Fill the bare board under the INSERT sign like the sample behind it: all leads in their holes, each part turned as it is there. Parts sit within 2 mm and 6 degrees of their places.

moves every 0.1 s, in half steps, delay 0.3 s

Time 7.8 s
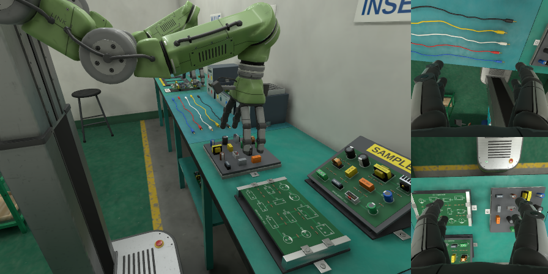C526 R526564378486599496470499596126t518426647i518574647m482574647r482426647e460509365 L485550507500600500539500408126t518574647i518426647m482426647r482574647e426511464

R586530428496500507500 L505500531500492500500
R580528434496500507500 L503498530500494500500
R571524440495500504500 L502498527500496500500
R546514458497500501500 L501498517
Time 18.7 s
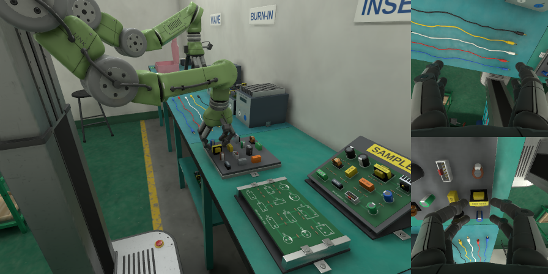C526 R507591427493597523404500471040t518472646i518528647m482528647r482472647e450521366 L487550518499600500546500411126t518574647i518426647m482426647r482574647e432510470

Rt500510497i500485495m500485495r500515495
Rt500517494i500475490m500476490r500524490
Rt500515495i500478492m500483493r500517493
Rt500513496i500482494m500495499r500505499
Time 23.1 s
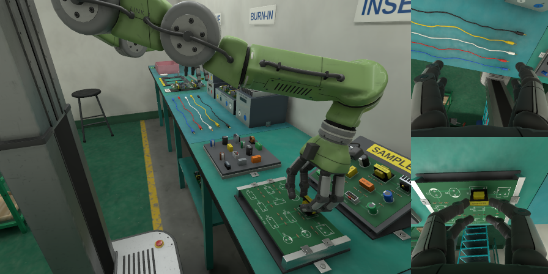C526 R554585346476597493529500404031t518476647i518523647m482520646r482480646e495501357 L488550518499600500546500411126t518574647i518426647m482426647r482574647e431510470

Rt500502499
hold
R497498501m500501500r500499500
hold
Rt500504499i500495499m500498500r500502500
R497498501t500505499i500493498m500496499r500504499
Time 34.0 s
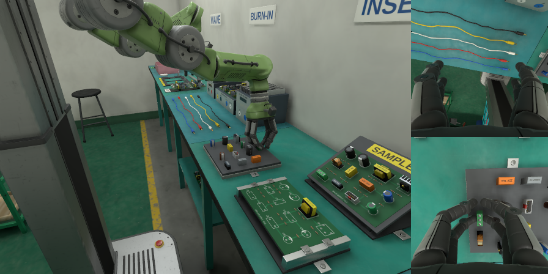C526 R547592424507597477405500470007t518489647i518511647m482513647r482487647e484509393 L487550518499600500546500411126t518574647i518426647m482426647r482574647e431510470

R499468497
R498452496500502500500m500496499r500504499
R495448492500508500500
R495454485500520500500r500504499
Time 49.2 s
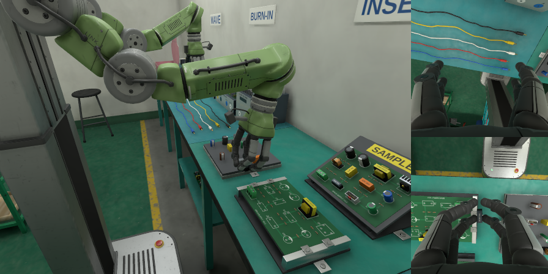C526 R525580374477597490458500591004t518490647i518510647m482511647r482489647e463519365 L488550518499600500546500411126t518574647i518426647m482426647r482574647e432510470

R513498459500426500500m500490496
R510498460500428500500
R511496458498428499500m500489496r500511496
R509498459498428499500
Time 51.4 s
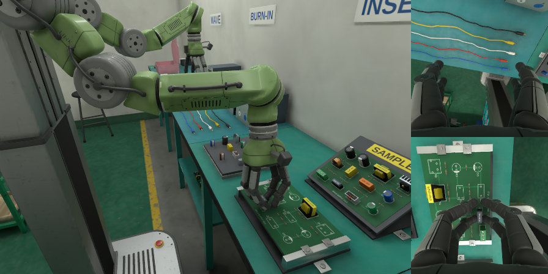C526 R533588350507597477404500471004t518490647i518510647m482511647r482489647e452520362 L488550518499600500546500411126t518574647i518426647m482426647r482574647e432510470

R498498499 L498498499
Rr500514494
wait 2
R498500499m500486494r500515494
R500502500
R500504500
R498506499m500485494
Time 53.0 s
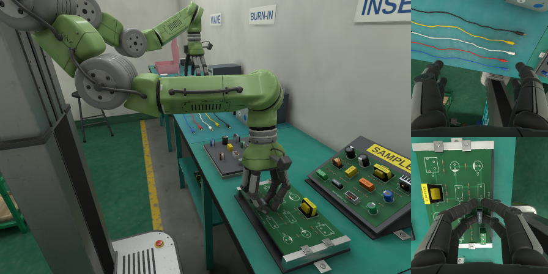C526 R533591350507597477404500471004t518490647i518510647m482511647r482489647e452521362 L488550518499600500546500411126t518574647i518426647m482426647r482574647e432510470

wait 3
R498502499
hold
Rm500483493
hold
L498498499
Rt500497500i500503500m500486493r500514493
Rt500494500i500506500m500489493r500510493
Ri500505500m500490494r500509494
Rm500491494r500509495
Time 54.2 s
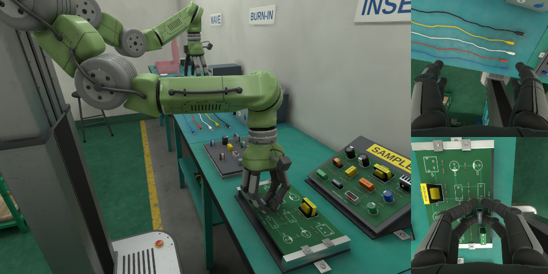C526 R533591350507597477404500471004t518490647i518510647m482511647r482489647e452521362 L488550518500600500546500411126t518574647i518426647m482426647r482574647e432510470

Rm500492495r500508496
Rm500493496r500507496
Rr500506497
Rm500494498
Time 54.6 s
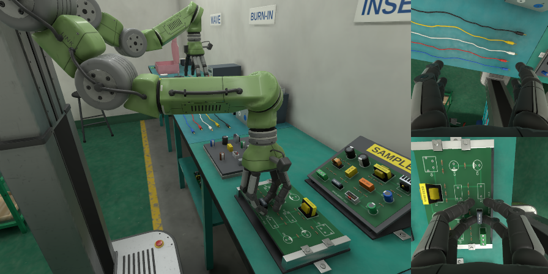C526 R533592350507597477404500471015t518484647i518515647m482511645r482489645e452521362 L488550518499600500546500411126t518574647i518426647m482426647r482574647e432510470

Rm500495498r500505498
Rm500496499r500504499
Rm500496499
Rm500497500r500503500
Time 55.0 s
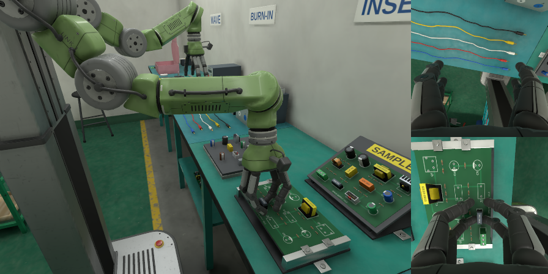C526 R533591350507597477404500471016t518484647i518516647m482511644r482488644e452521362 L487550518499600500546500411126t518574647i518426647m482426647r482574647e432510470

Rm500498500r500503500
Rm500498500r500502500
Rm500499500r500501500
Rm500499500
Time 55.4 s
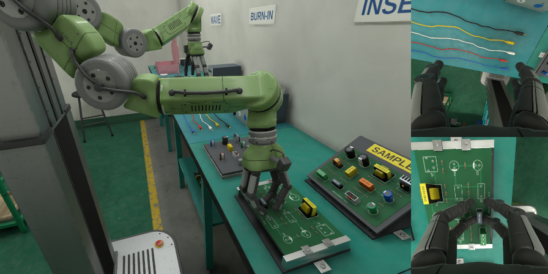C526 R533591350507597477404500471016t518484647i518516647m482512645r482488645e452521362 L488550518499600500546500411126t518574647i518426647m482426647r482574647e432510470

Rm500499500r500500499
Rm500500501r500499500
hold
Rm500501501r500499501
Rm500502500r500498501
hold
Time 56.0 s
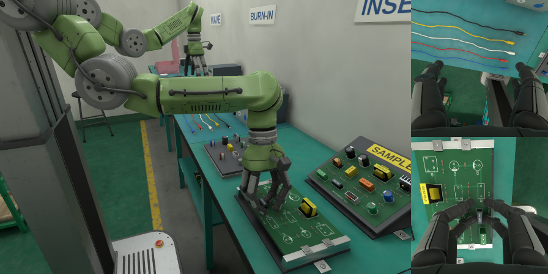C526 R533591350507597477404500471016t518484647i518516647m482513646r482487646e452521362 L487550518499600500546500411126t518574647i518426647m482426647r482574647e432510470

Rm500503501
Rr500498501
R498498499t500498500i500502500m500505501r500495501
R498494499t500494500i500506500m500511501r500490501
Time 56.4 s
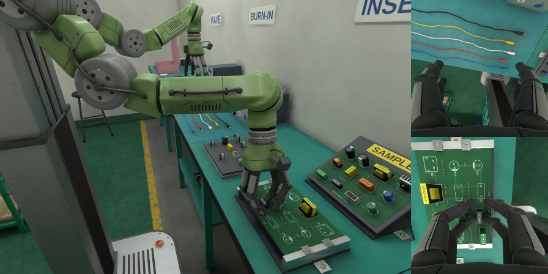C526 R533591350507597477404500471016t518484647i518516647m482514646r482486646e452521362 L487550518499600500546500411126t518574647i518426647m482426647r482574647e432510470

R498486499i500506500m500511500r500490500
R500468500m500505500r500491500
R500454504m500500499r500498500
R499458521500504500500r500502500
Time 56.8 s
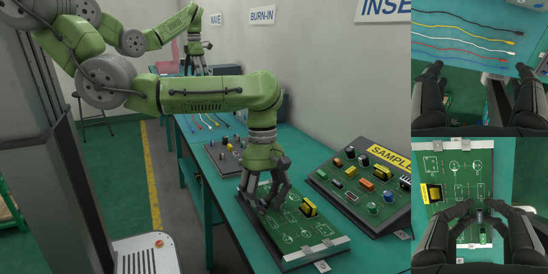C526 R533590350507597477404500471023t518480647i518519647m482521647r482480647e452521362 L488550518499600500546500411126t518574647i518426647m482426647r482574647e432510470

R501470545500510500500m500498500
R503486576500518500500
R504498603500524500500
R502504616502526501500
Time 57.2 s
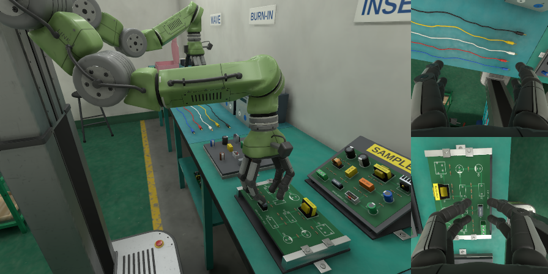C526 R533582353507597476404500473028t518478647i518522647m482523646r482477647e452519362 L487550518499600500546500411126t518574647i518426647m482426647r482574647e432510470

R504502621502528501500
R504502621502530501500
R502504620503528499500
R503504619503528499500
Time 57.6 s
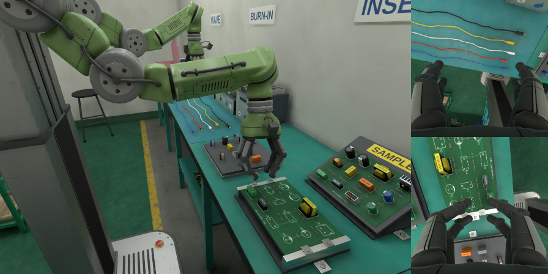C526 R534582372503597475401500487028t518478647i518522647m482522647r482478647e458519366 L488550518499600500546500411126t518574647i518426647m482426647r482574647e432510470

R504506614503528499500
R503510595502522501500
R502514571502516501500
R501512538503510499500
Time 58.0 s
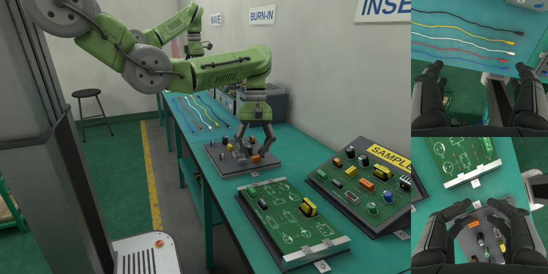C526 R534583399498597475400500509028t518478647i518522647m482522647r482478647e469517376 L488550518499600500546500411126t518574647i518426647m482426647r482574647e432510470

R498508511
R498504499
hold
hold
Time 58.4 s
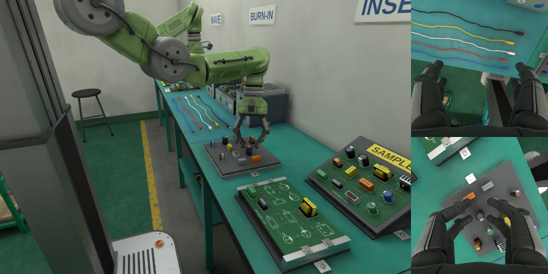C526 R535586415494597476402500522028t518478647i518522647m482522647r482478647e476515385 L488550518499600500546500411126t518574647i518426647m482426647r482574647e431510470

hold
R499502497
R499506497
R498514496
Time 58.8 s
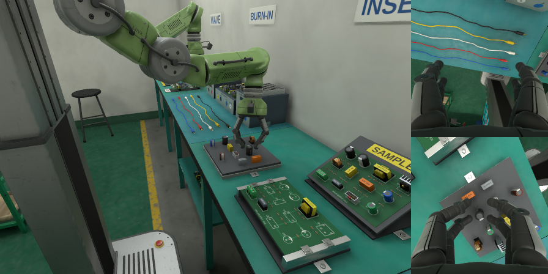C526 R535586415495597476402500522028t518478647i518522647m482522647r482478647e476515385 L487550518500600500546500411126t518574647i518426647m482426647r482574647e431510470

R498518496
R499516497
R498510499
hold
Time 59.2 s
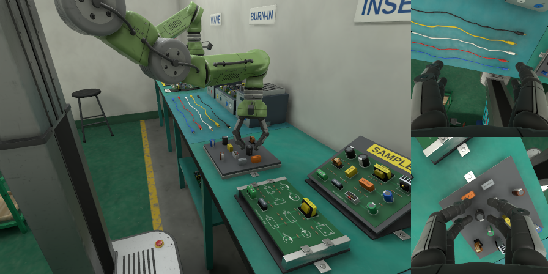C526 R535588415495597476402500522028t518478647i518522647m482522647r482478647e476515385 L488550518499600500546500411126t518574647i518426647m482426647r482574647e431510470

hold
hold
hold
hold
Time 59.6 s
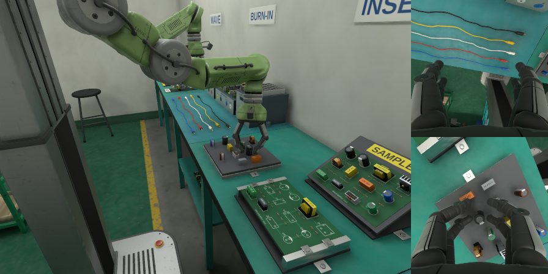C526 R535591415495597476402500522028t518478647i518522647m482522647r482478647e476516385 L487550518500600500546500411126t518574647i518426647m482426647r482574647e431510470

R499498497
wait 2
Rt500503500i500497500m500497500r500503500
Rt500505500i500495500m500495500r500505500
Rt500502499i500498499m500498499r500502499
Rt500508497i500489496m500489496r500511496
Rt500501500i500498500m500498500r500502500
Rt500504499i500494498m500493498r500507498
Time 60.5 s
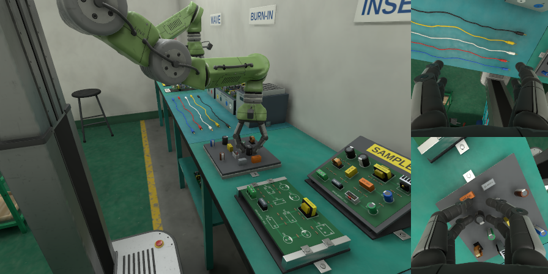C526 R535590415495597476402500522021t518482647i518518647m482518647r482481647e476516385 L487550518499600500546500411126t518574647i518426647m482426647r482574647e431510470

Rt500509497i500487495m500483494r500517494
Rt500513495i500482492m500479491r500521491
Rt500495502i500507503m500500501r500500501
hold
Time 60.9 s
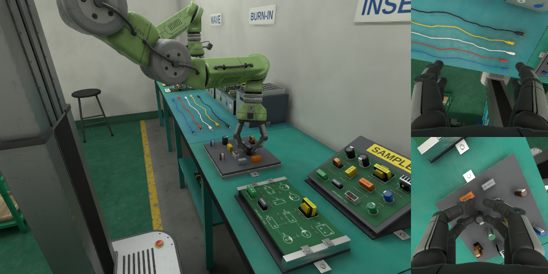C526 R535590415495597476402500522005t518489644i518510643m482516646r482483646e476516385 L487550518499600500546500411126t518574647i518426647m482426647r482574647e431510470

R499492497
R498484496
R498466499r500502500
R499450497500498500500
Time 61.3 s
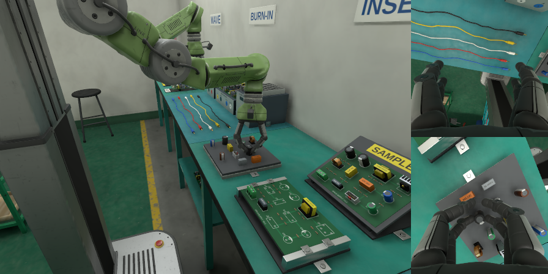C526 R535590415495597476402500522015t518484646i518515646m482518647r482482647e476515385 L487550518499600500546500411126t518574647i518426647m482426647r482574647e431510470

R504448486500490500500m500498499r500503499
R509456470500478500500
R519472446500460500500
R527486425499442502500m500497499
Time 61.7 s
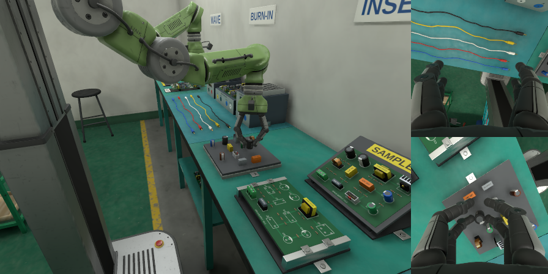C526 R535581414496597477402500519017t518484646i518516646m482518647r482482647e475514384 L488550518499600500546500411126t518574647i518426647m482426647r482574647e431510470

R532494412499430502500
R534494408498426499500r500503499
R533494406499426497500m500496499
R535494407500426500500
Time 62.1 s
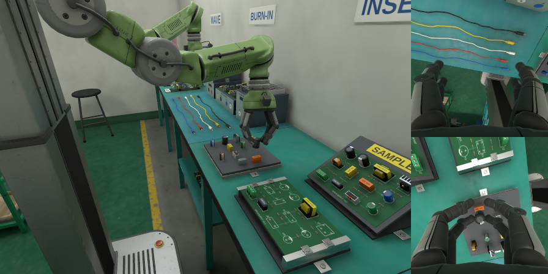C526 R541577400504597477402499479017t518484646i518516646m482518647r482483647e471515376 L487550518500600500546500411126t518574647i518426647m482426647r482574647e431510470

R535496407498426499500
R534496408498426499500
R533496410498426499500
R531500414498430499500m500496498r500504498
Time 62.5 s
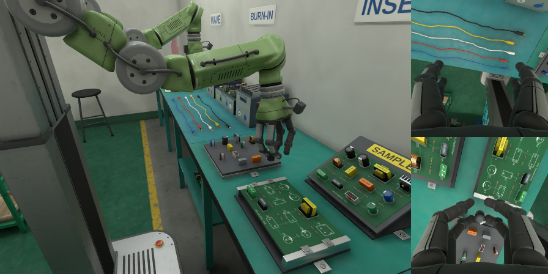C526 R550576380516597483428500431017t518484646i518516646m482518647r482483647e465516368 L487550518500600500546500411126t518574647i518426647m482426647r482574647e432510470

R525512431501446498500m500495498
R516522454501462498500
R507534476498480499500
R500538493
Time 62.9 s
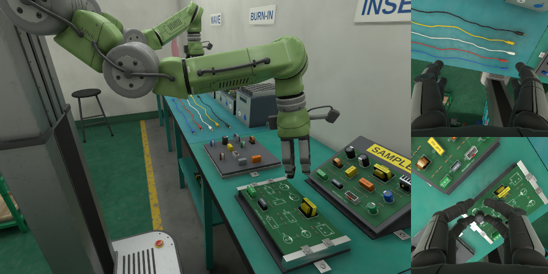C526 R556576364522597492466500406017t518484646i518516646m482517647r482483647e465516364 L488550518500600500546500411126t518574647i518426647m482426647r482574647e432510470

R498526499m500495499
R497514501
R497506501
Rr500505499
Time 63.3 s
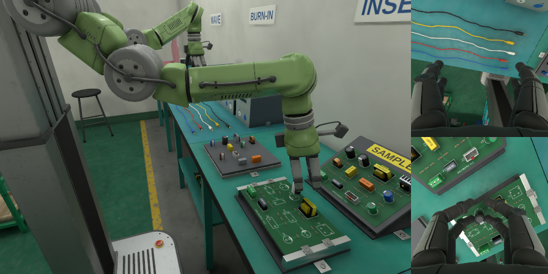C526 R558584359523597495478500402017t518484646i518516646m482517646r482483646e466517362 L488550518499600500546500411126t518574647i518426647m482426647r482574647e432510470

hold
hold
hold
hold
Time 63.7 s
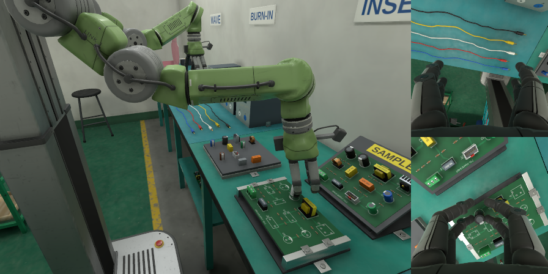C526 R558585359524597495478500403017t518484646i518516646m482517647r482483647e466517362 L487550518499600500546500411126t518574647i518426647m482426647r482574647e432510470

hold
hold
Rm500494498r500506498
hold
R497498501
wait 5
Rr500507498
hold
hold
R498500499
R498502499500502500500
R498504499
R500504500
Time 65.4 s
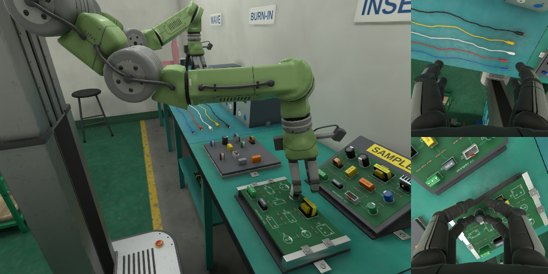C526 R558585359524597495478500403017t518484646i518516646m482517647r482483647e466517362 L488550518499600500546500411126t518574647i518426647m482426647r482574647e432510470

R500504500m500493498
R498504499
R497506501
R497506501
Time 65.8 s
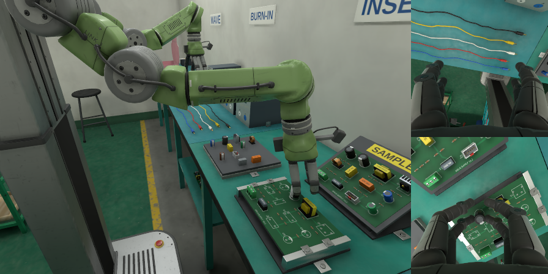C526 R558586359523597494477500403017t518484646i518516646m482517647r482483647e467518362 L488550518499600500546500411126t518574647i518426647m482426647r482574647e432510470

R498504499
hold
Rr500507498
hold
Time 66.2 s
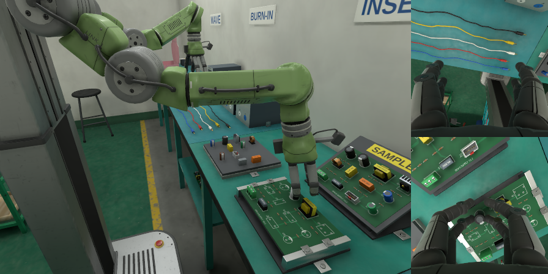C526 R558587360524597494477500403017t518484646i518516646m482517647r482483647e467518362 L487550518499600500546500411126t518574647i518426647m482426647r482574647e432510470

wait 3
Rt500497500i500503500m500496498r500504499
Rt500494500i500506500m500500498r500501499
Rt500495500m500501498r500500499
Rm500501499r500499499
Rm500501499r500499499
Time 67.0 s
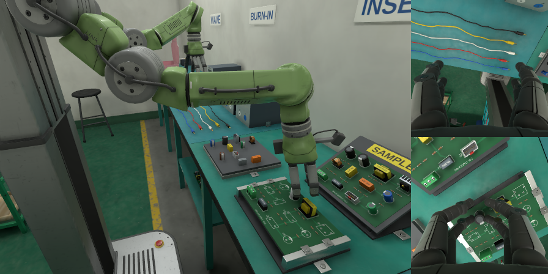C526 R558588359523597494477500403022t518481646i518519646m482517646r482483647e467518362 L487550518499600500546500411126t518574647i518426647m482426647r482574647e432510470

Rm500501500r500498500
Rm500503501r500497500
Rr500497501
Rm500502501
Rm500501501
R498494499
R497486501
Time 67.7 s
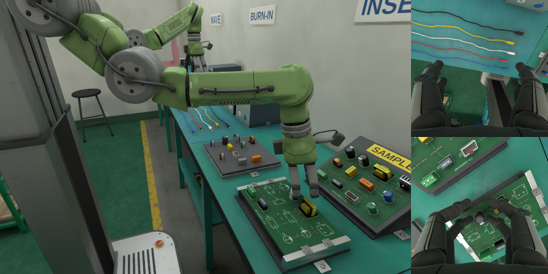C526 R558588359523597494477500403028t518478646i518522646m482521646r482479646e467518362 L488550518499600500546500411126t518574647i518426647m482426647r482574647e432510470

R495474504500502500500
R493466512501506503500
R481472535503516507500
R467484559504526512500
R455494583507534516500
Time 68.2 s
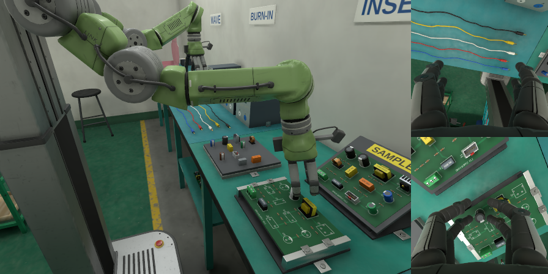C526 R558585360523597494476500403028t518478646i518522646m482522647r482479646e466518362 L488550518499600500546500411126t518574647i518426647m482426647r482574647e432510470

R448500597509540517500
R446502601510544518500
R445502602512544519500
R445502602515544518500
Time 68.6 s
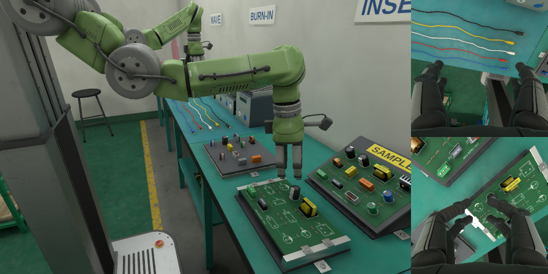C526 R551581372515599494459500409028t518478646i518522646m482522647r482479646e465516365 L487550518499600500546500411126t518574647i518426647m482426647r482574647e432510470

R445502600517544515500
R444502601518544513500
R444502601518542513500
R443504599521542512500
